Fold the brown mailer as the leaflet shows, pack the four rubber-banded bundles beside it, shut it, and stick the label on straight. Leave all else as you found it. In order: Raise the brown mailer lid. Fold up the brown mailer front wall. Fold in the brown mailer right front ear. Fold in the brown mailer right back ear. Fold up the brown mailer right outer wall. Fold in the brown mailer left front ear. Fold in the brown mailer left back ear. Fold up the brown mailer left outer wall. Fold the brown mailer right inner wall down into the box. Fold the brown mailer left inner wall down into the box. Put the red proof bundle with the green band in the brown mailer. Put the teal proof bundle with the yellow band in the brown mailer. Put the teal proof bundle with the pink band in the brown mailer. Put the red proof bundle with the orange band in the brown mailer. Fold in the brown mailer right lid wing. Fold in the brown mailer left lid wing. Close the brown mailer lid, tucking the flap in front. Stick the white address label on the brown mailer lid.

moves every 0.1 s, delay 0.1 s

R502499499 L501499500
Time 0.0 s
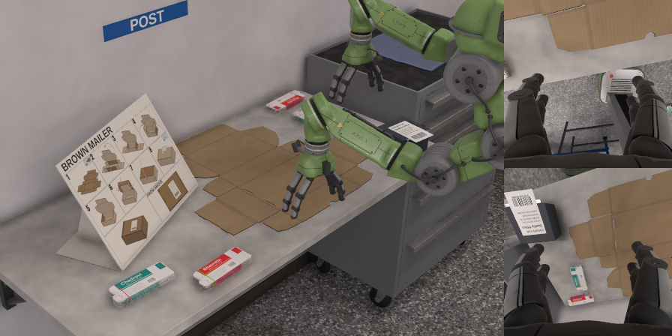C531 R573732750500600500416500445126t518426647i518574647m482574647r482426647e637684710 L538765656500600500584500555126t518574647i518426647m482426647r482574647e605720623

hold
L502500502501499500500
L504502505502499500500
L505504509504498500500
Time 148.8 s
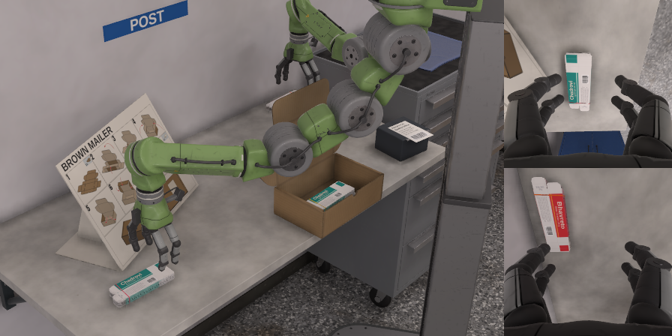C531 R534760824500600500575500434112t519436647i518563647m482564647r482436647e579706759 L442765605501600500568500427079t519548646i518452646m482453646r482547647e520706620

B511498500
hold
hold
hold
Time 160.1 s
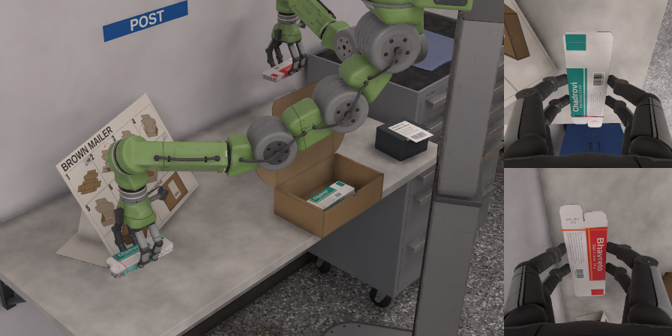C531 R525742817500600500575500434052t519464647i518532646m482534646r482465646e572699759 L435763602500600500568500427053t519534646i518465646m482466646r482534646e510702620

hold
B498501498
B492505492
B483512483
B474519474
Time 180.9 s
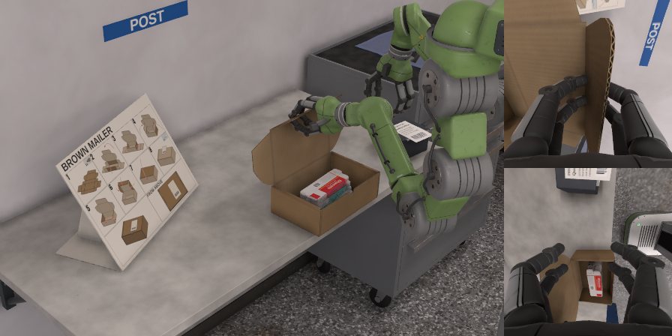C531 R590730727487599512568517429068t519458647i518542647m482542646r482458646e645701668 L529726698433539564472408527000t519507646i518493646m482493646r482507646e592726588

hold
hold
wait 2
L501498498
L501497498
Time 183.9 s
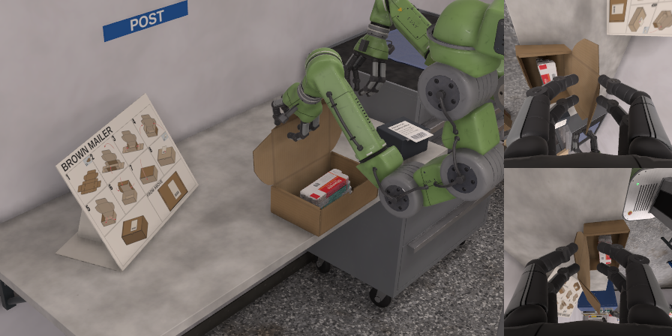C531 R573724738473593475568500426028t519478647i518522647m482522647r482478647e632688693 L520713662478581554430448549028t519522646i518478647m482478646r482522646e581713589

R492496506495500503500 L472507496494503481500
R492497506495500503500 L474508505493503481500
R492497506495500502500 L475509510493504482500
R492496505495500502500 L475509512493504482500
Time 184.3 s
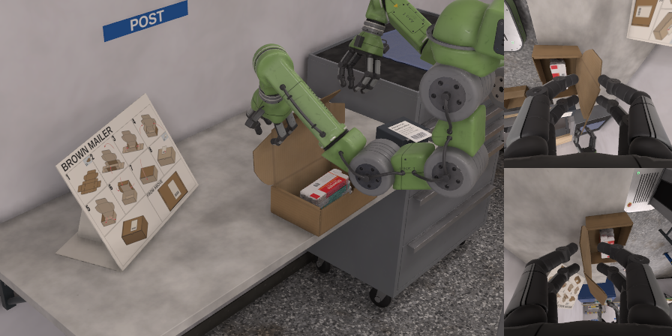C531 R569723741470590467568496427028t519478647i518522647m482522647r482478647e630685698 L509716661504588547422473556028t519522646i518478647m482478646r482522646e565703596

R493496505495500503500 L475510512493503482500
L475510512493503482500
R500498500499500501500 L477510511494503483500
L486506506496502490500
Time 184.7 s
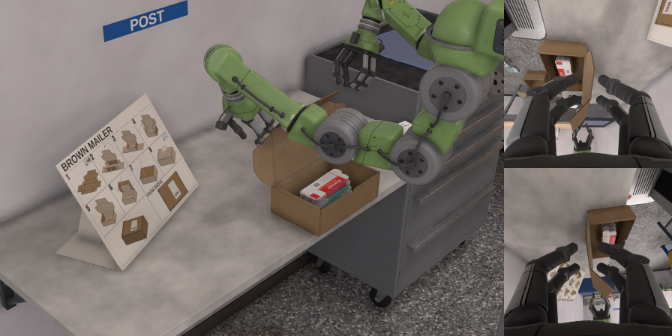C531 R566722743468587462568493427028t519478647i518522647m482522647r482478647e628683702 L499721666530588537422501562028t519522646i518478647m482478646r482522646e547690605

hold
hold
hold
hold
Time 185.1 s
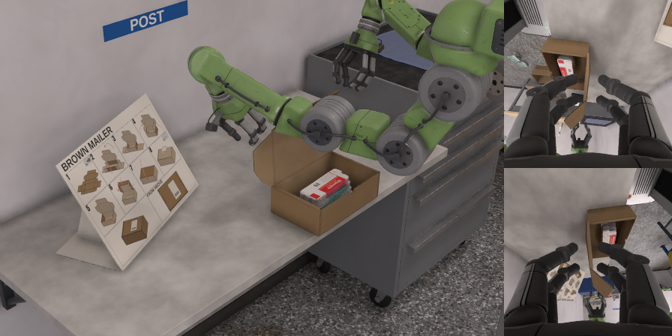C531 R566722743468587462568493427028t519478647i518522647m482522647r482478647e628683702 L497722667536587535423507563028t519522646i518478647m482478646r482522646e540684608

L501500500
L500501501
R501500499 L501501501
hold
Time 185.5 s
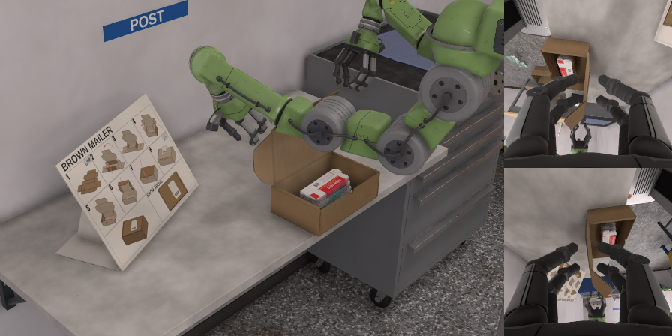C531 R566722743468587462568493427028t519478647i518522647m482522647r482478647e628683702 L497722668536587535422507563028t519522646i518478647m482478646r482522646e540684608

hold
L502499498
hold
R499504497t500506500i500494500m500495500r500505500 L503504501500500499500t500496500i500505500m500504500r500496500
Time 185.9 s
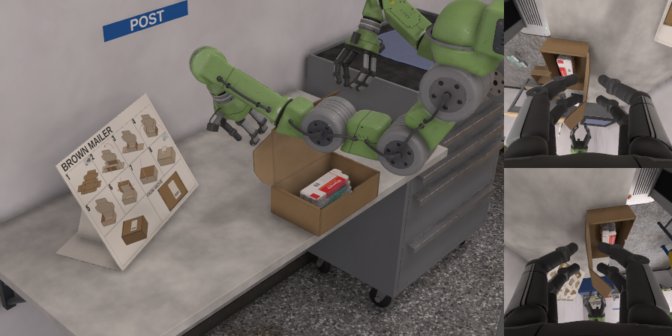C531 R567722743468587462568493427028t519478647i518522647m482522647r482478647e628683702 L497722668535587535422506563028t519522646i518478647m482478646r482522646e540685608

R495513493500501499500 L506513505499499499500
R493520490499501499500t500506500i500494500m500494500r500505500 L509520508t500496500i500505500r500496500
R492522488t500506500i500494500m500494500r500505500 L510523508t500496500i500505499m500504500r500496500
R493522488t500505500i500494500m500494500r500505500 L511522508t500496500i500505499m500504500r500496500
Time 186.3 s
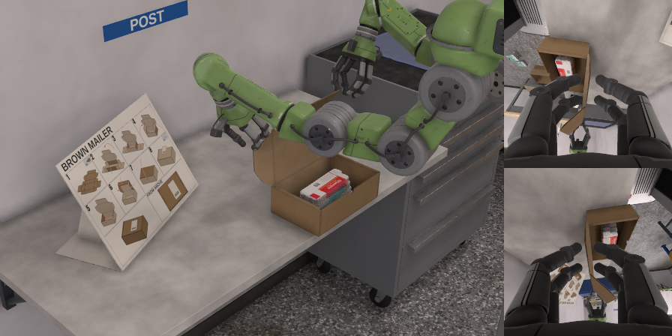C531 R564728740468587462567492426016t519484647i518516647m482517647r482483647e628686701 L499728670536587534422508562019t519518646i518483647m482481646r482518646e541688609

R493522488t500506500i500494500m500494500r500505500 L511522507t500496500i500505500r500496500
R495518491t500506500i500494500m500494500r500505500 L509517506t500496500i500504500m500504500r500495500
R497510494t500500499i500494500m500494500r500505500 L506510503t500496500i500504500m500504500r500495500
R499504497t500498500i500494500m500494500r500505500 L503505501t500496500i500505500m500504500r500495500
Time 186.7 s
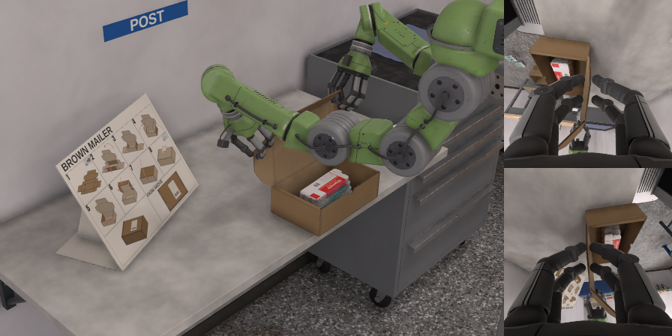C531 R561736736468587461567492427002t519491647i518509647m482510647r482489647e627692698 L503736674536587534422508562008t519513646i518488646m482486646r482513646e544694610

R500502497m500499500r500505500 L502502500t500496500m500504500r500495500
R503502495501506500500t500501500i500498499m500498499r500501500 L505501498501495501500t500495500i500504500m500504500r500495500
R507501491503515501500t500514494i500483491m500482491r500517491 L510500493501485502500t500495500i500505500m500504500r500495500
R511500486504523502500t500525486i500469479m500466478r500532479 L514499489502477503500t500501500i500499500m500504500r500496500
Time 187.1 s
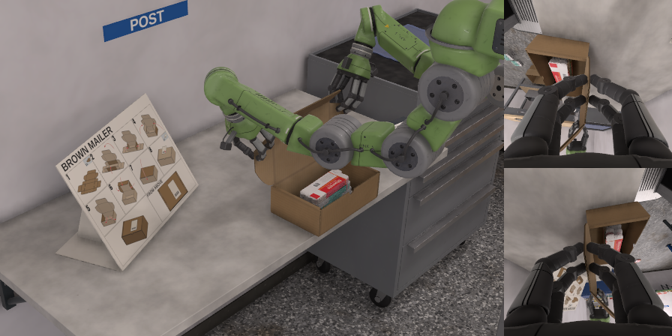C531 R561738735466587464563493423001t519489647i518505647m482508647r482492647e627694697 L504738674533587537419507558000t519509647i518492647m482490646r482507647e546696609

R513499483504526502500t500531480i500461469m500458467r500540469 L517499488502474504500t500489494i500516492m500515493r500485492
R512499483503526503500 L517500489502474503500t500477486i500531480m500530481r500470480
R509499484502526503500m500459468 L517500492502474503500t500468479i500539470m500541469r500461469
R507500485502526503500r500538471 L516501494503474503500m500540470
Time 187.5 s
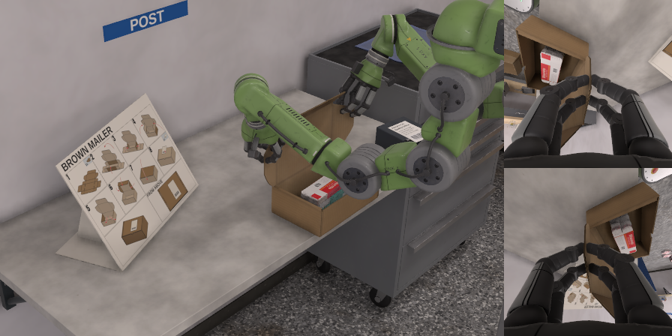C531 R565737729453587484532500405000t519491646i518503645m482506646r482494645e637707683 L509737670513587548403501525000t519508646i518496645m482492646r482504646e559709600

R506501485502526503500i500462471 L516502495503474502500i500537472m500539471r500463471
R505502483502526504500 L517502496504474501500
R505501482502526504500 L518502496505474502500
R504502482502526505500 L519502497506474502500
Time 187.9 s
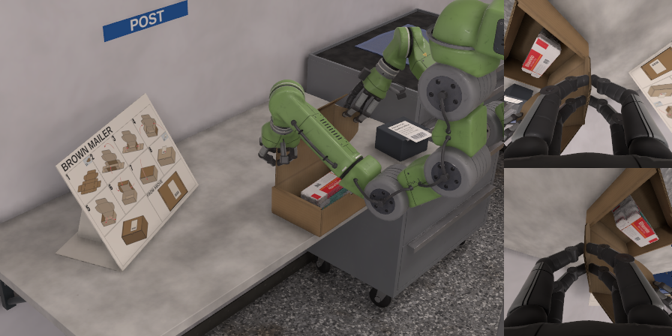C531 R567738724448585506495504400000t519491646i518503645m482506646r482493646e645716669 L515738668491585552401497488000t519508646i518496645m482492645r482504645e574717593

R504503482502525507500 L518503497506475503500
R503505482503525508500 L518505498507475503500
R502506482503524509500 L518506499509476503500
R502506482503524510500 L518506499510476503500
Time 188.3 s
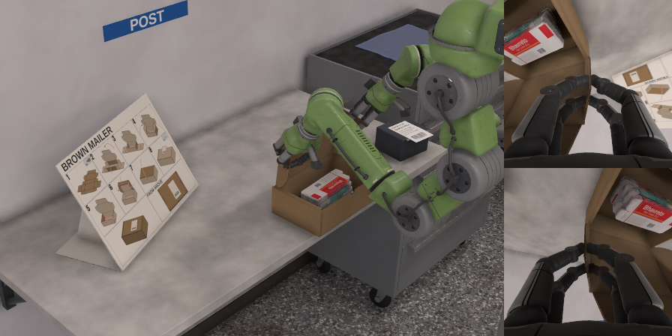C531 R569740718446580528460506409000t519491646i518503645m482506646r482493646e655722656 L522740667468579552411494454000t519508646i518496645m482492645r482504645e587723585

R501506482502524511500 L517506500511476503500
R501507483502523512500 L516507500512477503500
R502509484504520512500 L515509499512480504500
R505512485507514513500 L514512496513486507500
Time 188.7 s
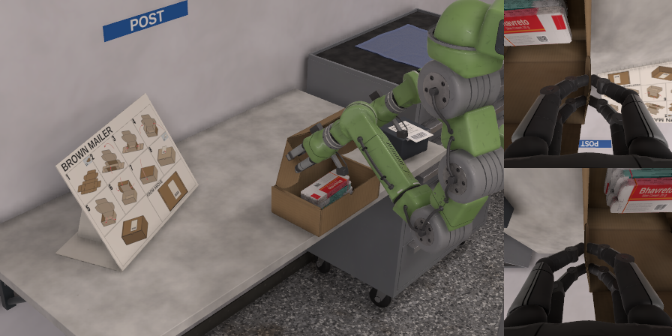C531 R569742711448570549432500427000t519491646i518503645m482506646r482494646e665725648 L528742667448570549431499427000t519508646i518496645m482492645r482504645e596725575

R509515486510506515500 L513515492514493511500
R512518488512501515500 L512518489515498513500
R512520489513500515500 L512519488515500514500
R511521490514500515500 L510520489515500515500
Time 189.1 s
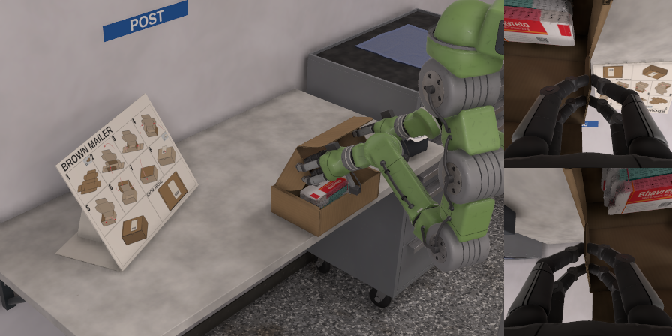C531 R573748707441551562426496433000t519491646i518503645m482506646r482494645e680726643 L533748664434551555438504422000t519508646i518496645m482492645r482504645e601726561

R510523492514500515500 L509522491515500515500
R507519494511500512500 L507518494512501511500i500536473
R503510496505500507500 L504509498
R500503499
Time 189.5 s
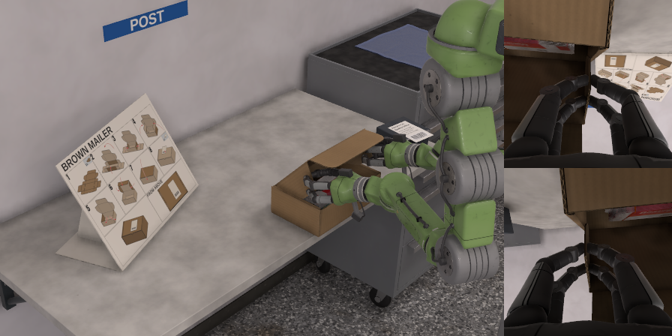C531 R576755703433529569427495432000t519491646i518503645m482505646r482493646e691725641 L536755661427529562436505423000t519508646i518495645m482492645r482504645e603726549

R500501501500500501500
Rt500529481i500463472m500460469r500539470
R500500501
Lt500474483i500532478m500534476r500467476
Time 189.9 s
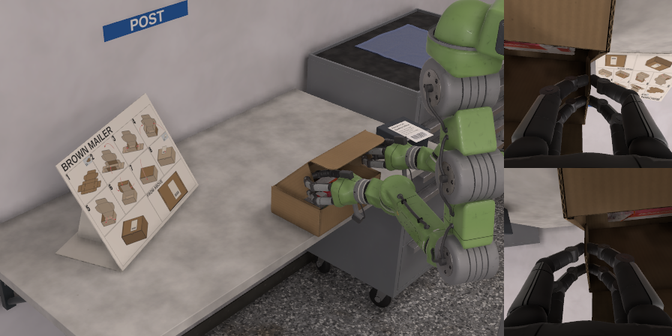C531 R576755703433528569428494431000t519492645i518504645m482505646r482493646e692725641 L536755661427528563436506423000t519507646i518495645m482492645r482505645e603726549

L500499500t500488494i500515493m500516492r500485492
L501498499t500501500i500500501m500501500r500500501
L501498498500501500500t500501500i500499500m500499500r500501500
Lt500501500i500498500m500499500r500501500
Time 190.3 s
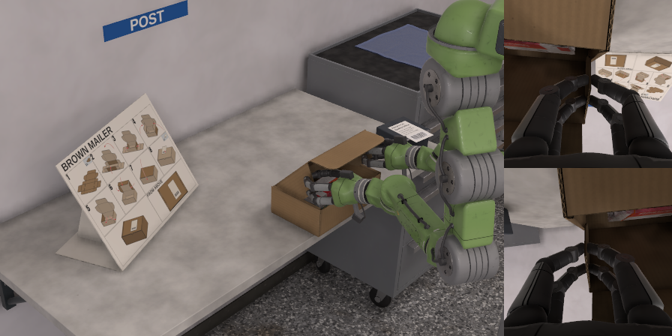C531 R576755703433528569427494431000t519492645i518504645m482506646r482493646e692725642 L537755661427528563436506423000t519510646i518494646m482491646r482507647e603726549

L501498498t500501499i500498499m500498499r500501499
L502498498499501500500t500503499i500495499m500496499r500504499
L507499491493502500500t500510500i500488501m500489500r500514500
L512499482486504501500t500515500i500483501m500484501r500518500
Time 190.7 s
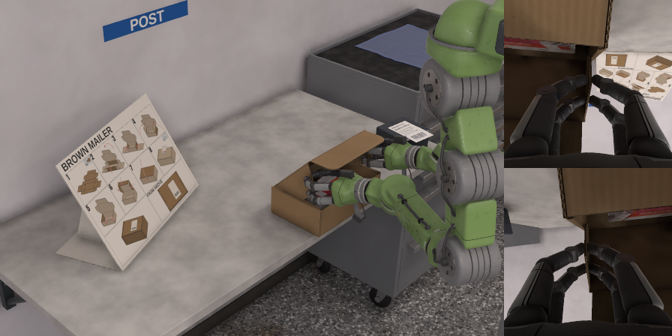C531 R576755703433528569427494431000t519492645i518504645m482506646r482494645e692725642 L537754660428529563435505424006t519513646i518491645m482488645r482509646e603725548

L514500477480506502500t500518500i500480501m500482501r500520500
L512501478477507503500t500518500i500480500m500481500r500519500
L510502481475508503500i500485500m500487500r500514500
L508503481474508503500
